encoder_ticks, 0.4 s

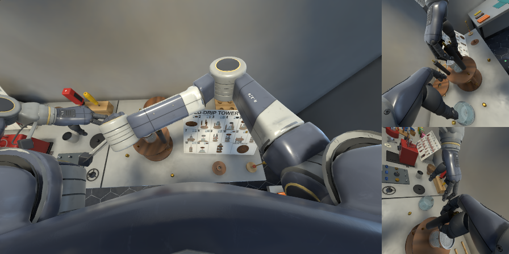R joints -23 76 -92 91 38 -76 75, 294 252 333, 4 3 -100, 71 71 5, 18, tips 16 30 124, 24 62 125, 6 63 125, -10 43 56, -22 42 51. L joints 101 77 -99 96 116 -74 -82, 332 371 312, 2 -5 -100, -34 94 -6, 88, tips 15 5 125, 23 -98 127, 6 -98 126, -10 -40 66, -21 -39 60. Torso joints 770. Base. Head -3 66. Camera 92 1 828, 41 -2 -91, -5 -100 0
1784,2914,1003,3079,2477,1185,2899,18,16,30,124,24,62,125,6,63,125,-10,43,56,-22,42,51,3200,2925,925,3144,3369,1207,1117,88,15,5,125,23,-98,127,6,-98,126,-10,-40,66,-21,-39,60,770,0,0,2048,2015,2798

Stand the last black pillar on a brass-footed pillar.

1783,2865,953,3050,2418,1236,2930,3,17,41,121,23,57,124,6,57,123,-10,42,56,-22,42,51,3201,2925,925,3144,3369,1206,1116,88,16,4,125,24,-101,125,6,-98,126,-10,-40,66,-21,-39,60,770,0,0,2048,2015,2797
